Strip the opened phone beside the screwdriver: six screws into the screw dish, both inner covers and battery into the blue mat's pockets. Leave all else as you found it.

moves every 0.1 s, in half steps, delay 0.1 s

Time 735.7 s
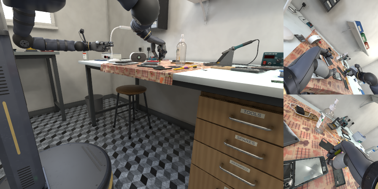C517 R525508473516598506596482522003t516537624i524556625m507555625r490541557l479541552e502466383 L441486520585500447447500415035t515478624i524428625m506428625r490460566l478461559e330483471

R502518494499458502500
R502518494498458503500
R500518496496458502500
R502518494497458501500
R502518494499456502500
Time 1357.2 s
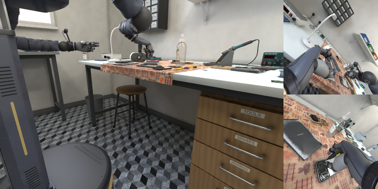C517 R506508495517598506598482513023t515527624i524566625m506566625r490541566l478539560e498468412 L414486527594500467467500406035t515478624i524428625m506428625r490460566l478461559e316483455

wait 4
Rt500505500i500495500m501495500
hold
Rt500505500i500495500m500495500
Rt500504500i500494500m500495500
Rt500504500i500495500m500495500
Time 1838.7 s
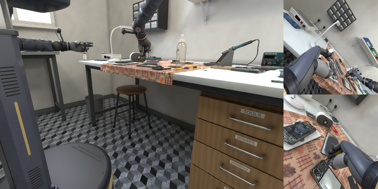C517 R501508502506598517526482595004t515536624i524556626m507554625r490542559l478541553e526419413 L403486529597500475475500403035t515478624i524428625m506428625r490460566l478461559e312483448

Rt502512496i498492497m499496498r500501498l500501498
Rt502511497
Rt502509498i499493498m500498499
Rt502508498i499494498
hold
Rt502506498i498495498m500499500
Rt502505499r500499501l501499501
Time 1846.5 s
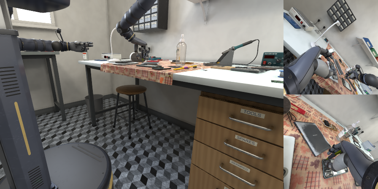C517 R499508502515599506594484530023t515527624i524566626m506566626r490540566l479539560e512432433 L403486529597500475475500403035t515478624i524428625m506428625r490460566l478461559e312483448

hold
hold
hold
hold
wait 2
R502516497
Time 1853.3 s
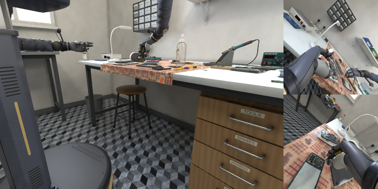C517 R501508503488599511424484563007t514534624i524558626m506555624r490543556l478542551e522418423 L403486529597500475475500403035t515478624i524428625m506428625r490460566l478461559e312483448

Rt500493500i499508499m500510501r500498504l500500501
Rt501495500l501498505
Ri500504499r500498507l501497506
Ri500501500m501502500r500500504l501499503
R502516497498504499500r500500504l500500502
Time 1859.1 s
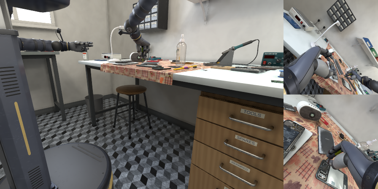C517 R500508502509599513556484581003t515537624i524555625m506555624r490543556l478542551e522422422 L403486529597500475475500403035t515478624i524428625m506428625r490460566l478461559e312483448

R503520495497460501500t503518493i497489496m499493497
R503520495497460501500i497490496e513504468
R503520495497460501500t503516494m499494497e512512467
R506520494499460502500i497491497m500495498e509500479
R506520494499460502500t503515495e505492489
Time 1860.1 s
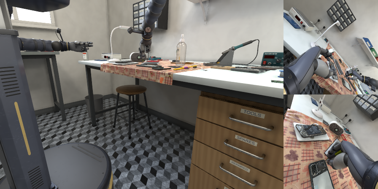C517 R500508502498599516485484598003t515537624i524555625m506554624r490543556l478542551e526414414 L403486529597500475475500403035t515478624i524428625m506428625r490460566l478461559e312483448

R504520498497460501500m500495498
R504520498497460501500
R506520499498462499500
R504520498498462499500e490514520
R504520498497464501500e492524516 Le496502502
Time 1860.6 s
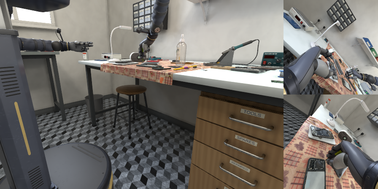C517 R501508502493599514451484585003t515537624i524555625m506554624r490543556l478542551e524410419 L403486529597500475475500403035t515478624i524428625m506428625r490460566l478461559e312483448

R504520498497468501500e493528515
R504520498498470499500e494528510
R503520499498474499500e495534508
R503520499498478499500e495532508
R503520499498484499500t501513495m500496498e495526508
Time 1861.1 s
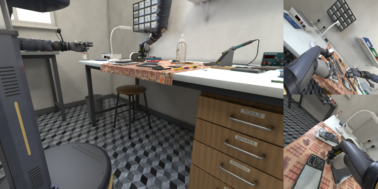C517 R501508502489599511429484569003t515537624i524555625m506554624r490543556l478542551e522415422 L403486529597500475475500403035t515478624i524428625m506428625r490460566l478461559e312483448

R503520499498488499500e495520504
Re497518505
Rt501515495m500495498
R502520497t502516494i498491496m500495497
hold
hold
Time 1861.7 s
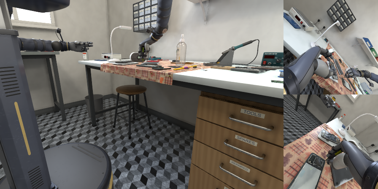C517 R501508502489599510424485563002t515537624i524555625m506554624r490543556l478542551e521417423 L403486529597500475475500403035t515478624i524428625m506428625r490460566l478461559e312483449

R501518498t502517494i498490497m500494497
R503516499t501514496i498493498m500495498
Rt500505499i499498499m500498499e500516500
Rt500499500i500501500m500501500
R501516498500498500500t500498500i500502500m500502500
R501516498t500497500i500503500m500503500
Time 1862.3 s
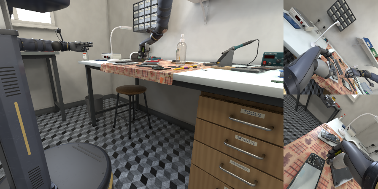C517 R501508503489599510424485563004t515536624i524556626m506555624r490543556l478542551e522418422 L403486529597500475475500403035t515478624i524428625m506428625r490460566l478461559e312483449

Rt500496500i500504500m500505500
Rt500492499i500509499m500510500r500498504l500500503
Rt500495500m500508501r500499504l500499503
Ri499505500r500498507l501498506
Rm501502501l500499503
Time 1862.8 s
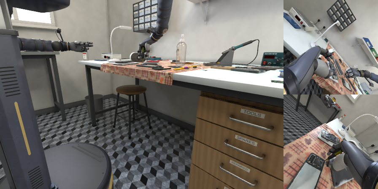C517 R501508503488599511424484563021t515528624i524565625m506564624r490541559l478541553e522418422 L403486529597500475475500403035t515478624i524428625m506428625r490460566l478461559e311483449

R502516497498504499500r500500504l500500503
R502516494498520499500r500500502l500500502
R500516493498538499500r500500502
R500516493498558499500
R499516494497574501500r500500501l501500501
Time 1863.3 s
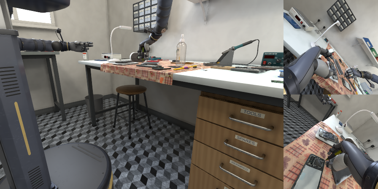C517 R501508503491599512434485573023t515528624i523566625m507566625r490540565l478540558e523416419 L403486529597500475475500403035t515478624i524428625m506428625r490460566l478461559e312483449

R499516494499582502500r500500501
R496516495500584500500
R496516495498584499500l500499501e497506508
R496516495497584501500e500546496
R497516493497582501500e499574494
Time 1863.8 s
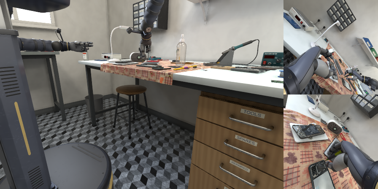C517 R500508503501599516502484599023t515528624i523566625m507566625r490540566l479540559e524411417 L403486529597500475475500403035t515478624i524428625m506428625r490460566l478461559e311483449

R500516493497584501500e486570517
R499516494497584501500
R496516500497582501500
R497516501496584500500e455540566
R497516501496582500500e449536567
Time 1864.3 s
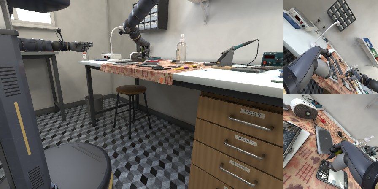C517 R500508502510599511571484568023t515528624i523566625m507566625r490540566l478539560e520425423 L403486529597500475475500403035t515478624i524428625m506428625r490460566l478461559e311483449

R497516498497568501500e455534552
R497516498497550501500
R499516497497528501500
hold
hold
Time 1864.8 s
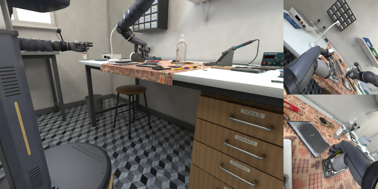C517 R499508503515599504596485522023t515528624i523566625m507566625r490540566l478539560e511432435 L403486529597500475475500403035t515478624i524428625m506428625r490460566l478461559e311483449

hold
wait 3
Rt500504500i500495500m500495500
hold
Rt500504500i500494500m500495500
Rt500504500i500494500m500494500
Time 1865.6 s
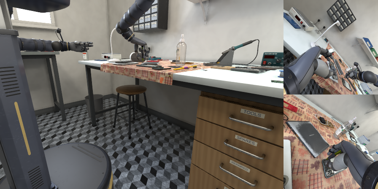C517 R500508503515599504597485521017t515531624i523563626m507562626r490540566l478539560e510432435 L403486529597500475475500403035t515478624i524428625m506428625r490460566l478461559e312483449

Rt500504500i500494500m500495500
Rt500504500m500496500
Rt500504500i500499499m500499499
Rt500504498i499496498m499497498
Rt501511496i499492497m499493497r500500497l501501498
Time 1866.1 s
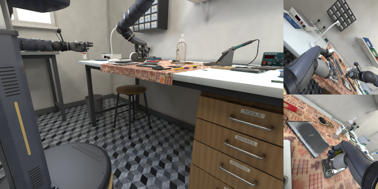C517 R500508503515599504596485521007t515536624i524558626m507557626r490540566l478539560e510432435 L403486529597500475475500403035t515478624i524428625m506428625r490460566l478461559e311483449

Rt502517493i498488496m499490496
R500518496m500492496r500500497l501501497
Rt502517494i497489496r500500497
R499520497497498501500i497489496l501500498
R501520498497492501500m499493497r500500497l500500498
R500520496498486503500l500500498
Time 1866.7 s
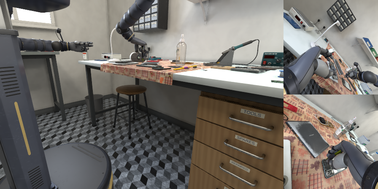C517 R500508503515599504596484522003t515538624i524557626m506554624r490540562l479540556e510432435 L403486529597500475475500403035t515478624i524428625m506428625r490460566l478461559e311483449

R502520494498482503500r500501497l500500498
R502520494499480502500
R500520496497476501500t502516494r500501497l500501498
R502520494496470502500e516490482
R502520494496466502500
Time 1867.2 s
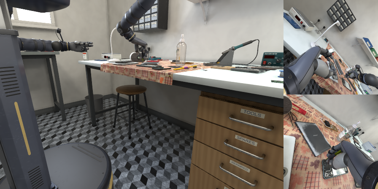C517 R500508503515599506591484538002t515538624i524557626m505554624r490541558l478540553e514430432 L403486529597500475475500403035t515478624i524428625m506428625r490460566l478461559e312483449

R503520492499464502500t501515494i498489496r500501499l500501498
R504520493499462502500
R503520495496460502500i498490496r500501499
R502520494496460502500m500495497r499501499e518488471
R503520492497460501500e516484475
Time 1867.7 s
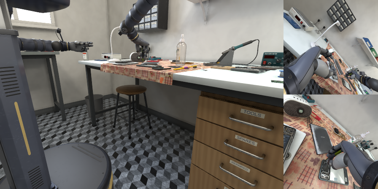C517 R500508502512599511573484567002t515537623i524556626m505553624r490542556l478542551e520426424 L403486529597500475475500403035t515478624i524428625m506428625r490460566l478461559e311483449

R504520493497460501500m500494497
R504520493497460501500
R504520493497460501500t502517494i498489496
R504520493496460502500
R506520494496460502500i497489496
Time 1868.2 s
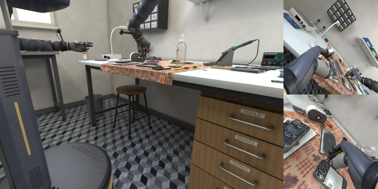C517 R500508502508599514543484589002t515538623i524556625m505553624r489543556l478542550e524421417 L403486529597500475475500403035t515478624i524428625m506428625r490460566l478461559e311483449

R505520496499460502500t502516494e507488485
R505520496499460502500t502514494i497490496
R505520496497460501500t501513495m501496498
R505520496497460501500i498490496
R505520496497460501500
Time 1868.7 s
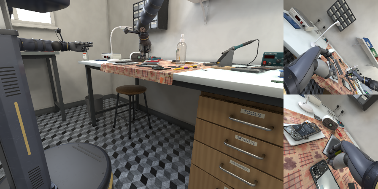C517 R501508502502599516507484598002t515538623i524556626m505553624r489543556l478542550e526416413 L403486529597500475475500403035t515478624i524428625m506428625r490460566l478461559e311483449

R503520495497460501500
R503520495497460501500
R502520497497460501500
R502520497497460501500
R502520497497460501500
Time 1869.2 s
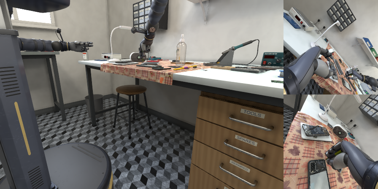C517 R501508502496599515470484594002t515537623i525556625m506553624r489543556l478542550e525411416 L403486529597500475475500403035t515478624i524428625m506428625r490460566l478461559e311483449

R502520497497462501500
R502520497497464501500
R502520497497466501500e492522516 Le501500498
R502520497497468501500t502514495e494530510
R502520497498472499500e496532507
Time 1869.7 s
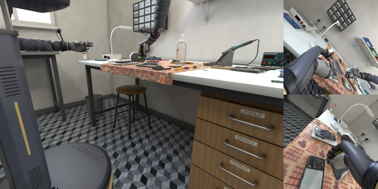C517 R501508502491599513440484578002t515537623i525556625m506553624r489543556l478542550e522411422 L403486529597500475475500403035t515478624i524428625m506428625r490460566l478461559e311483448

R502520497498476499500e496532507
R502520497496480500500e494528510
R502520497496484500500e494524510
R500520496498490499500
hold
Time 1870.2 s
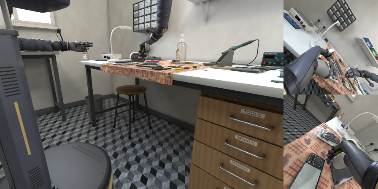C517 R501508503489599510425485564002t515538623i525556625m506553624r489543556l478542550e521416423 L403486529597500475475500403035t515478624i524428625m506428625r490460566l478461559e312483448

hold
hold
R500518496
R502516497t501510497i498493498m499496498
Rt500504499i499498499m500499499e500514496
Rt500499500i500501500m500501500
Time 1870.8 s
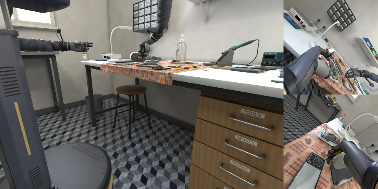C517 R501508503489599511424485563002t515537624i525556626m506553624r489543556l478542550e521416423 L403486529597500475475500403035t515478624i524428625m506428625r490460566l478461559e312483448

Rt500498500i500502500m501502500
Rt500497500i500503500m500503500
Rt500496500i500504500m500504500
Rt500493500i500508499m500511500r500498504l501498504
Ri499506500m500510501r500499504l500499503
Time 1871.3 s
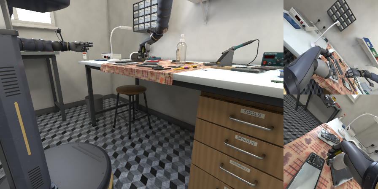C517 R502508503489599511424485563011t515533624i525561626m506558624r489543556l478542551e522417423 L403486529597500475475500403035t515478624i524428625m506428625r490460566l478461559e312483448

Rm500507501r501498507l501498506
Rm500502501l500499503
R500516496498502499500t500499501r500500504
R500516496498518499500r500500502l500500502e508504484
R500516496498538499500r500500502e515500469
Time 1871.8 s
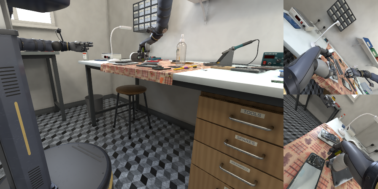C517 R501508503489599511426485565024t515528624i524566626m506566625r490541564l478539556e522417422 L403486529597500475475500403035t515478624i524428625m506428625r490460566l478461559e312483448

R499516494497560501500r500500502
R497516493499576502500l501500502
R496516495500582500500r500500501
R498516496498582499500
R498516496498582499500e495504511
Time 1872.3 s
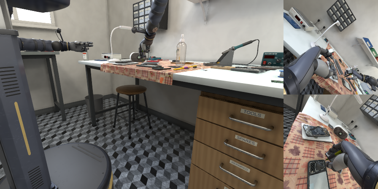C517 R501508503497599515479484596024t515528625i524566626m506566625r490540566l479539559e525411417 L403486529597500475475500403035t515478624i524428625m506428625r490460566l478461559e312483448

R496516495498584499500e501544498
R498516492497584501500e498566499 Le500500500
R498516492497582501500
R498516496497584501500
R496516500497584501500e463540562
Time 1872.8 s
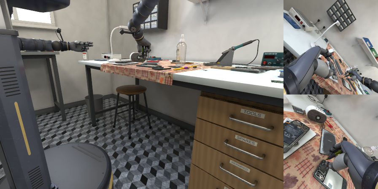C517 R500508502508599513553484583024t515528625i524566626m506566625r490540566l479539559e523419419 L403486529597500475475500403035t515478624i524428625m506428625r490460566l478461559e312483448

R496516500497584501500e455538566
R497516501497580501500e451542561
R498516499497566501500e456534550
R498516496497550501500
R499516497497528501500
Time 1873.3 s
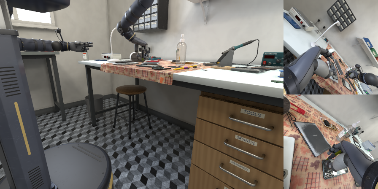C517 R500508503514599505594485529024t515528625i524566626m506566625r490540566l479539559e513427434 L403486529597500475475500403035t515478624i524428625m506428625r490460566l478461559e312483448

R499516497497510501500
hold
hold
hold
hold
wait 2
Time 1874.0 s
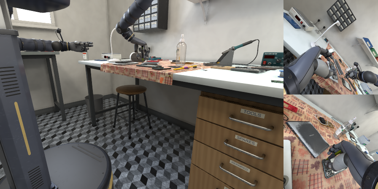C517 R500508503515599504596484521024t515528625i524566626m506566625r490540566l479539559e510429437 L403486529597500475475500403035t515478624i524428625m506428625r490460566l478461559e312483448

R500516496t500505500i500495500m500496500
Rt500506500i500494500m500495500
Rt500506500i500493500m500495500
Rt500506500i500493500m500495500
Rt500505500m500495500
Rt500502499i499498499m500499499
